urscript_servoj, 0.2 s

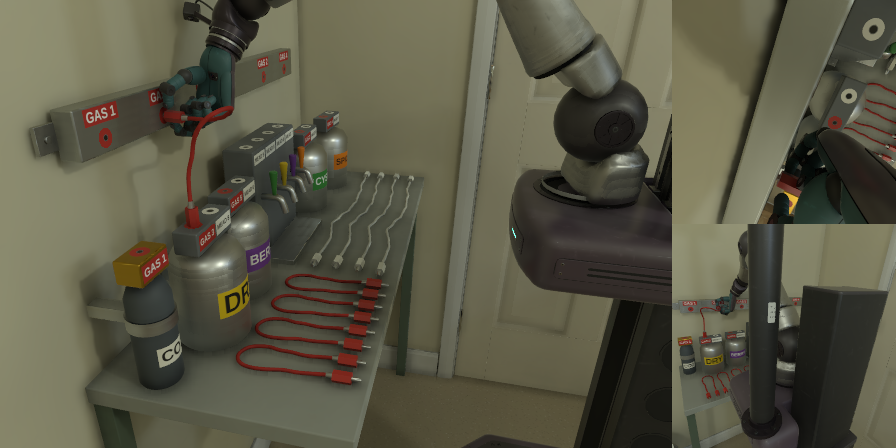R joints -9 38 -23 74 -128 -66 -102, 682 91 339, 34 88 -32, 1 -35 -94, 11, tips 16 28 106, 17 66 108, 7 43 70, -10 41 60, -22 40 55. Torso joints 697. Base. Camera 238 761 508, 23 -88 -41, -97 -26 0
servoj([-0.1534, 0.6673, -0.3939, 1.2892, -2.2397, -1.1449, -1.7756])
rq_move(224)
set_thumb([0.016, 0.028, 0.106])
set_index([0.017, 0.066, 0.108])
set_middle([0.007, 0.043, 0.070])
set_ring([-0.010, 0.041, 0.060])
set_little([-0.022, 0.040, 0.055])
set_torso([0.697])
set_base([0.000, 0.000, 0.0000])

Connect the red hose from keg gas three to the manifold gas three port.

servoj([-0.1578, 0.6514, -0.3945, 1.3156, -2.2408, -1.1381, -1.7843])
rq_move(225)
set_thumb([0.017, 0.028, 0.106])
set_index([0.017, 0.066, 0.107])
set_middle([0.007, 0.044, 0.073])
set_ring([-0.010, 0.042, 0.064])
set_little([-0.021, 0.039, 0.057])
